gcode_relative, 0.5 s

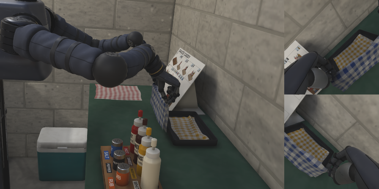R 588 -95 184, 5 1 -100, 98 17 5, 0, tips 15 46 121, 23 56 124, 6 51 123, -11 42 56, -22 42 51. L 586 138 184, 5 -1 -100, -99 16 -5, 0, tips 14 -50 121, 21 -56 125, 4 -53 123, -13 -51 122, -28 -53 109. Base. Camera 300 -1231 605, 15 93 -33, 99 -13 9

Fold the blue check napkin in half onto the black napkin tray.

T1 G91 G1 X28.0 Y-2.4 Z-14.4 A-0.1 B-0.7 C0.0 S0.0
T2 G91 G1 X27.4 Y-1.7 Z-15.5 A-0.1 B-0.6 C0.0 S0.0
